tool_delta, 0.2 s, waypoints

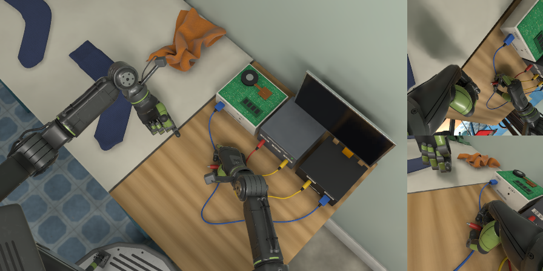R 35 1298 398, -38 93 2, 2 -1 100, 14, tips 19 26 106, 17 67 108, 6 44 74, -10 40 66, -21 39 59. L -73 1204 466, 61 25 -75, -1 -95 -32, 0, tips 21 -44 80, 17 -48 125, 6 -44 74, -10 -40 66, -22 -39 59. Base. Camera 1294, 0 93 36, 100 0 0

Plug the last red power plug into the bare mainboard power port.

R493500501500500500501t499500501i499501499m500500500r500500500l500500500 L500500500t500500500i500500500m500500500r500500500l501500500 B500500500
